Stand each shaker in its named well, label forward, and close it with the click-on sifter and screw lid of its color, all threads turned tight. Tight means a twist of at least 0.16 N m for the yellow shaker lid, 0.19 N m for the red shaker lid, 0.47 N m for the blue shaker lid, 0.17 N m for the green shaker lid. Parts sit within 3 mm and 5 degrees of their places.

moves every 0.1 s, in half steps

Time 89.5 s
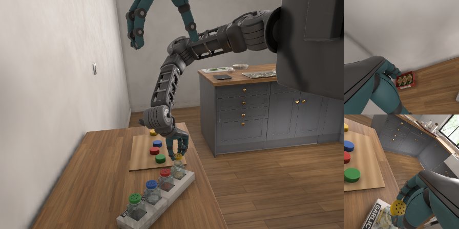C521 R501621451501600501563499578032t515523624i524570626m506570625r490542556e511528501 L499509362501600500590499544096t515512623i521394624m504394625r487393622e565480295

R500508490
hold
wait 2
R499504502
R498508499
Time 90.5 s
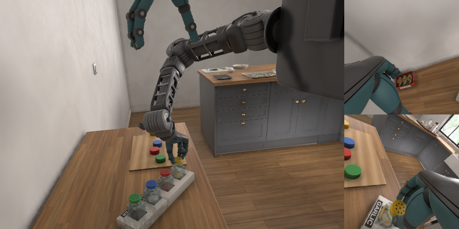C521 R500624451501600500563499578032t515523624i524570626m506570625r490542556e510530499 L499509362501600500590499544096t515512623i521394624m504394625r487393622e565480295

R500510500
R500510500
hold
hold
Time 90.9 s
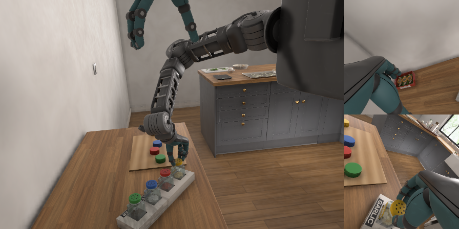C521 R500625450501600500563499578032t515523624i524570625m506570625r490542556e510531498 L499509362501600500590499544096t515512623i521394624m504394625r487393622e565480295

hold
Rt501506499i500497499m500497499
R497500500t500501500i500499500m500499500
R497496500t500498500i500502500m500502500
R500492500t500496500i500504500m500504500
R500486500t500496500i500505500m500504500
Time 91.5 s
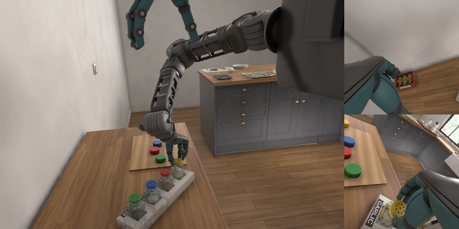C521 R500624450501600500563499578038t515520624i524572625m507573625r490542556e510530499 L499509362501600500590499544096t515512623i521394624m504394625r487393622e565480295

R500482500
R500486500r500499505
Rm500501500r500498506
Rr500498506
